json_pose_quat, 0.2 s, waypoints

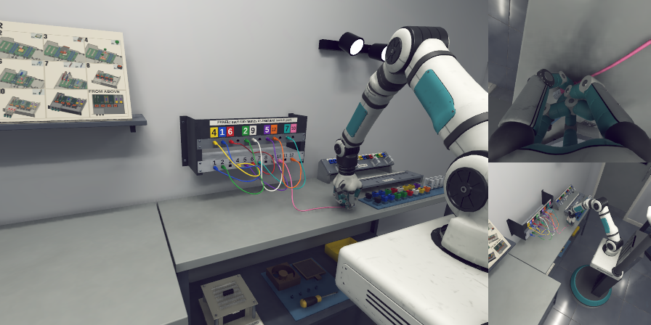R 575 -255 865, 0 -16 -99, 91 -41 6, 5, tips 0 -4 137, -14 4 115, 6 11 137, -7 14 139, 21 7 89. Base. Camera -106 509 1308, 88 -40 -27, -41 -91 2
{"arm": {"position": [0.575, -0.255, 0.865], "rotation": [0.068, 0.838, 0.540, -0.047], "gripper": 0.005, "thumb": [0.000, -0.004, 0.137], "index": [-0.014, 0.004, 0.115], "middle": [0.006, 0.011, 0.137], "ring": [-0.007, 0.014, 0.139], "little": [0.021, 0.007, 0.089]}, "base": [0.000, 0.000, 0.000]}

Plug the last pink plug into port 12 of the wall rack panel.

{"arm": {"position": [0.575, -0.256, 0.863], "rotation": [0.067, 0.838, 0.540, -0.047], "gripper": 0.000, "thumb": [0.000, 0.016, 0.118], "index": [-0.019, 0.006, 0.107], "middle": [0.001, -0.002, 0.129], "ring": [-0.003, 0.003, 0.133], "little": [0.020, 0.006, 0.093]}}
